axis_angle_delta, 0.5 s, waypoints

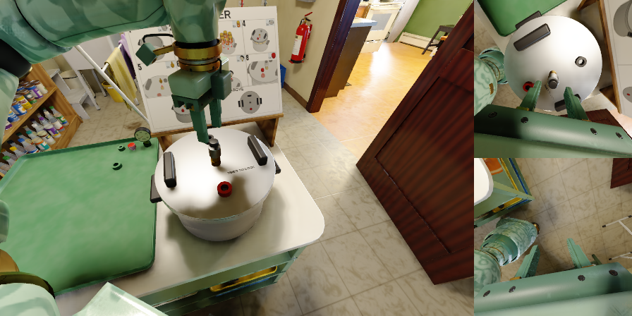R 369 -369 196, 0 0 -100, 43 -90 0, 54. L 440 182 259, 0 -1 -100, 100 -4 0, 45. Base. Head 21 46. Camera 185 28 475, 65 24 -72, 35 -94 0

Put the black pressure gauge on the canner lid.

right position: -0.1 0.0 0.0; rotation: -0.25 -0.09 -0.96 0.4
left position: -1.6 10.1 1.0; rotation: 0.02 0.01 1.00 8.6
base: 0.0 0.0 0.1
